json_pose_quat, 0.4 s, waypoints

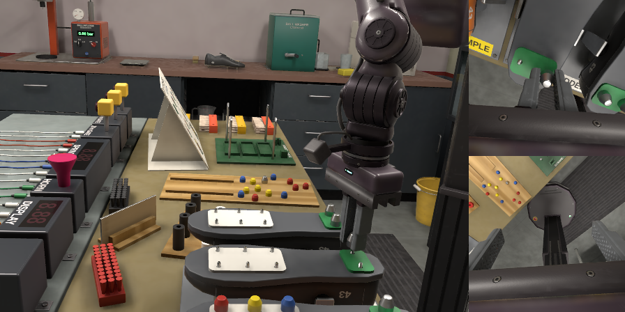R 376 23 589, 0 0 -100, 0 -100 0, 110. L -40 663 165, 0 0 -100, 85 -52 0, 16. Base. Camera -238 1269 487, 54 -78 -32, -81 -58 5
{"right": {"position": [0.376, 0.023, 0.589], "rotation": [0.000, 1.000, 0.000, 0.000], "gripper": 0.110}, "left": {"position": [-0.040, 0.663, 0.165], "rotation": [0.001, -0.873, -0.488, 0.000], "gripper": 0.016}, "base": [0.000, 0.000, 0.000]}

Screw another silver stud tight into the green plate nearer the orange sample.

{"left": {"position": [-0.041, 0.663, 0.162], "gripper": 0.000}, "base": [0.000, 0.000, -0.001]}
